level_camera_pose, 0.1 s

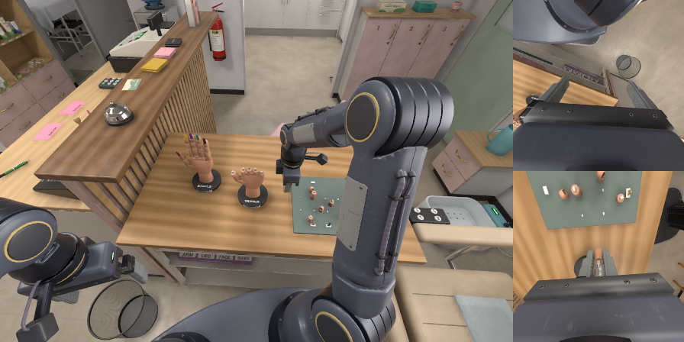R 106 603 452, 0 100 0, -5 0 -100, 17. L -274 446 103, 0 100 0, -96 0 -27, 110. Camera 738, 0 76 65, 100 0 0
R526651363500600500495500400017 L432612276500600500404500473110

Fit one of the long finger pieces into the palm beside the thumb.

R515641367500600500494500400000 L432612276500600500404500472110
